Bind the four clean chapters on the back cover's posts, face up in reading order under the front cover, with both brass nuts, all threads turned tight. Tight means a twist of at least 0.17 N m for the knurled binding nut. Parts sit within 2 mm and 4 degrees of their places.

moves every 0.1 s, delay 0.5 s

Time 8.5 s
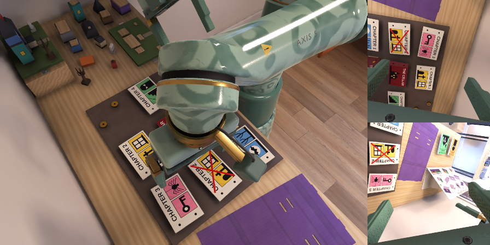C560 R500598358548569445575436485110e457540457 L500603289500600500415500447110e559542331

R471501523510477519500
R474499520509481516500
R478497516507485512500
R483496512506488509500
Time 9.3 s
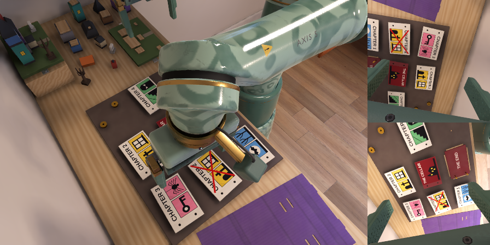C560 R476607384508599494584496554110e454524452 L500603289500600500415500447110e559542331

hold
hold
hold
hold
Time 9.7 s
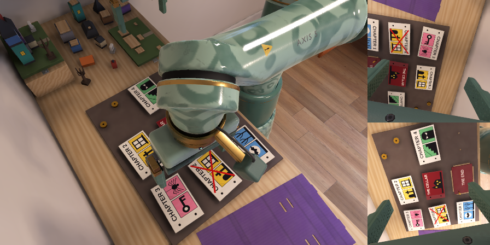C560 R471606387500600500578500563110e454521451 L500603289500600500415500447110e559542331

R502499500
hold
R501499500
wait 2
R500500500 L500500500
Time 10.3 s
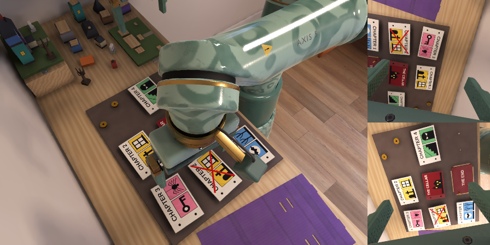C560 R472606387500600500578500563110e454521451 L500603289500600500415500447110e559542331

R500503500e500502500 L500503500e499503501
R501507501e500508501 L500507501e499508501
R501511501e499514502 L500511501e500513501
R500514500e499518502 L500513500e500516501
R500517500e499521501 L501517500e500520501
R500520500e499523501 L501521501e499521501
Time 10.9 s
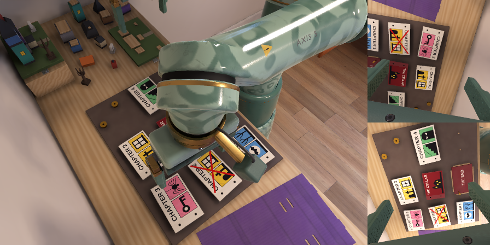C560 R472607387500600500578500563110e454521451 L500603289500600500415500447110e559542331

R501524501e500525501 L500524501e498520501
R500524501e500525501 L500524500e498520501
R500521500e499523501 L500521500e499521500
R500518500e499521501 L501518500e500522499
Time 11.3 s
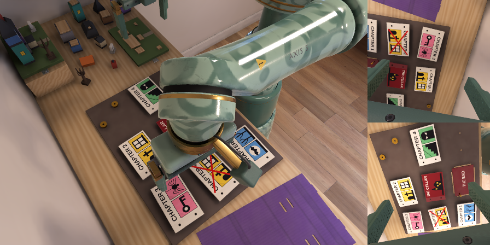C560 R472612387500600500578500563110e454526451 L500608289500600500415500447110e558547332

R501517500e499520501 L501517500e501522499
R501518500e499520500 L501518500e500521499
R501519501e499520500 L500518500e500521499
R500520501e499521501 L500519500e500522499
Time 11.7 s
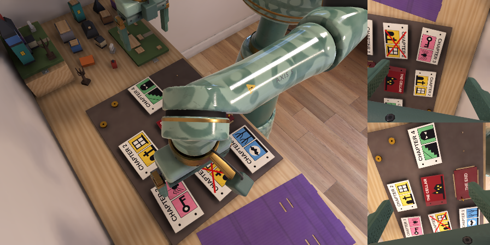C560 R472622387500600500578500563110e454537452 L500619289500600500415500447110e558556332

R500519500500499500500e499521501 L500519501e500523499
R500518500e499520500 L500519501e500523499
R501518500e498520500 L501519500e500523499
R501518500e498520500 L501519500e500523499
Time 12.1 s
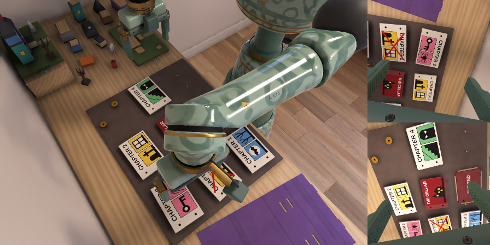C560 R472630387500600500578500563110e454546452 L500627289500600500415500447110e558565332

R501519501e498521500 L501519500e500523499
R500518501e498520501 L500517500e501523498
R500519500e498521500 L500519500500500500500e500523498
R500520500e498522499 L500520501e500524499
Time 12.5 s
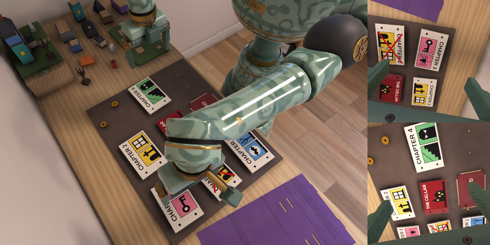C560 R472639387500600500578500563110e453555452 L500635289500600500415500447110e558575332

R501520500e498522500 L500520501e500525499
R501519500e498521500 L500519500e501525499
R500519500e497521500 L501520501e501525499
R500519501e498520500 L501519501e501524499
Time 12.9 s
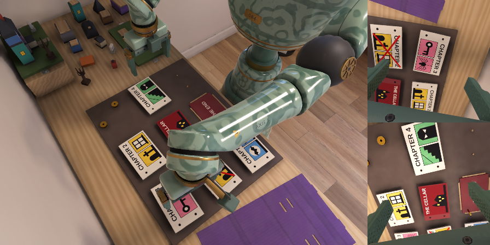C560 R472647387500600500577500563110e452564452 L500643289500600500415500447110e559585331

R501517501e497519500 L500517500e500523498
R501519500e497520499 L500519500e500524498
R500520500e497521499 L500519500e500525498
R500519500e497521500 L501519500e500525498
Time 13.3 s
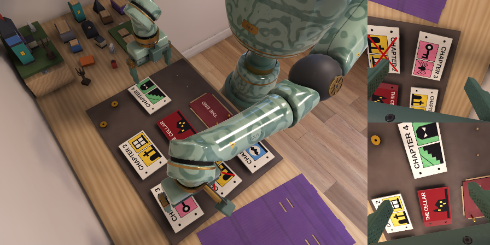C560 R472656387500600500578500563110e452573452 L500653289500600500415500447110e559595331

R500519501e497521500 L501519500e500525498
R501518501e497521499 L501519501e500525498
R501518500e497521499 L500519501e500525498
R500519500e496521499 L500519500e500525498
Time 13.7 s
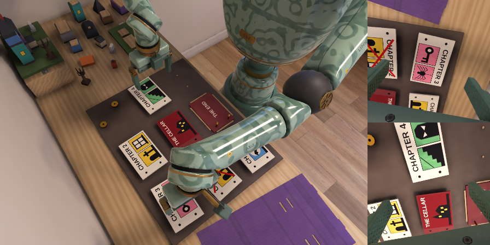C560 R472664387500600500577500563110e451582452 L500661289500600500415500447110e559606330

R500519500e496521499 L501518500e500525498
R501518500e496520499 L501517500e500525498
R501519500e496521499 L500519500e499525498
R500520501e496522499 L500521500e499526498
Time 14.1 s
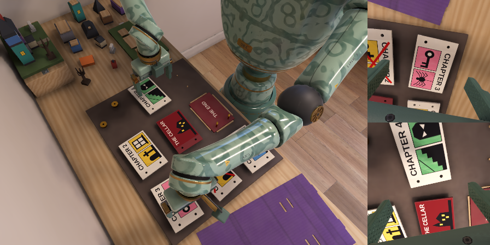C560 R472673387500600500578500563110e449593452 L500670290500600500415500447110e560620329

R500518500e495521499 L500519500e500526498
R500518500e495521499 L501518501e500527498
R501517501e495520499 L501516501e500526498
R501514501e495518499 L500514500e499525498
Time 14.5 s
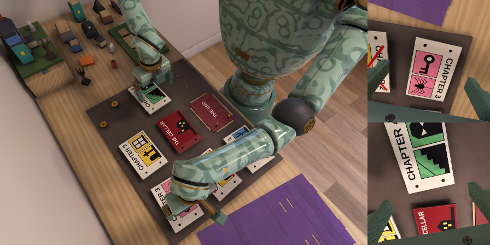C560 R472681387500600500577500563110e448600451 L500677289500600500415500447110e560628329

R500510500e495515499 L500510500e499520498
R500507500e497510500 L500506501e499512498
hold
hold
